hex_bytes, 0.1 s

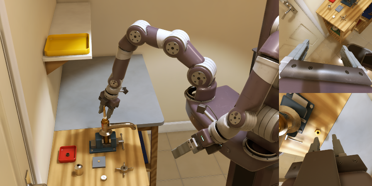R -173 967 1392, -29 95 12, -73 -30 62, 40. L 152 721 829, -62 74 25, 68 36 63, 94. Base. Camera 1871, 0 52 86, 100 0 0

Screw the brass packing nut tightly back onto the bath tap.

7F37C88B68BB7D77B093C800800800800800800000800800800
